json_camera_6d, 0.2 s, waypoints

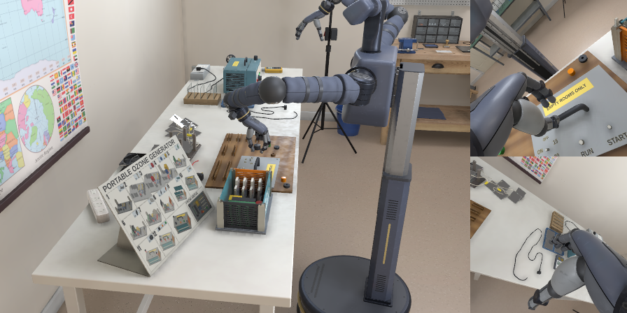R 362 -575 2344, 0 91 42, -95 -13 29, 96, tips 15 -12 123, 21 106 124, 4 106 125, -13 107 122, -28 104 102. L 90 -30 1955, 0 91 42, -98 -7 16, 21, tips 15 -29 125, 24 -65 125, 6 -65 126, -10 -40 66, -22 -39 60. Base. Camera 909, 0 -91 -42
{"right": {"position": [0.362, -0.575, 2.344], "rotation": [-0.316, 0.401, -0.860, -0.949, -0.130, 0.288], "gripper": 0.096, "thumb": [0.015, -0.012, 0.123], "index": [0.021, 0.106, 0.124], "middle": [0.004, 0.106, 0.125], "ring": [-0.013, 0.107, 0.122], "little": [-0.028, 0.104, 0.102]}, "left": {"position": [0.090, -0.030, 1.955], "rotation": [-0.178, 0.413, -0.893, -0.984, -0.073, 0.162], "gripper": 0.021, "thumb": [0.015, -0.029, 0.125], "index": [0.024, -0.065, 0.125], "middle": [0.006, -0.065, 0.126], "ring": [-0.010, -0.040, 0.066], "little": [-0.022, -0.039, 0.060]}, "base": [0.000, 0.000, 0.000]}

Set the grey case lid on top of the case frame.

{"right": {"position": [0.361, -0.575, 2.344], "rotation": [-0.316, 0.401, -0.860, -0.949, -0.130, 0.288], "gripper": 0.096, "thumb": [0.015, -0.012, 0.123], "index": [0.021, 0.106, 0.124], "middle": [0.004, 0.106, 0.125], "ring": [-0.013, 0.107, 0.122], "little": [-0.028, 0.104, 0.102]}, "left": {"position": [0.089, -0.013, 1.963], "rotation": [-0.175, 0.414, -0.893, -0.985, -0.071, 0.159], "gripper": 0.021, "thumb": [0.015, -0.029, 0.125], "index": [0.024, -0.066, 0.126], "middle": [0.007, -0.065, 0.125], "ring": [-0.010, -0.040, 0.066], "little": [-0.021, -0.039, 0.060]}, "base": [0.000, 0.000, 0.000]}
